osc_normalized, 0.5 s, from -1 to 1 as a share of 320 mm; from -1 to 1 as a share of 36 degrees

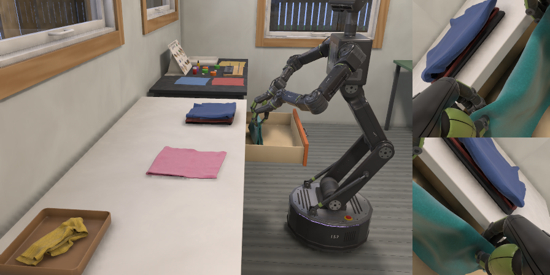R 489 -96 794, 12 -5 -99, 96 26 11, 4, tips 16 54 120, 20 74 125, 4 72 124, -13 71 122, -27 73 109. L 480 117 795, 12 7 -99, -96 27 -9, 1, tips 19 -48 119, 22 -65 126, 5 -63 125, -13 -57 121, -28 -59 109. Base. Camera 499 2149 1534, 13 -92 -38, -99 -14 0

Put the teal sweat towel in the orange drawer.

[-0.089, -0.002, -0.044, -0.011, 0.016, 0.001, 1.00, 0.000, 0.000, 0.000, 0.000, 0.000, 0.000, 0.000, 0.000, 0.000, 0.000, 0.000, 0.000, 0.000, 0.000, 0.000, -0.087, -0.001, -0.044, -0.001, 0.015, 0.001, 1.00, 0.000, 0.000, 0.000, 0.000, 0.000, 0.000, 0.000, 0.000, 0.000, 0.000, 0.000, 0.000, 0.000, 0.000, 0.000, 0.000, 0.000, 0.000]
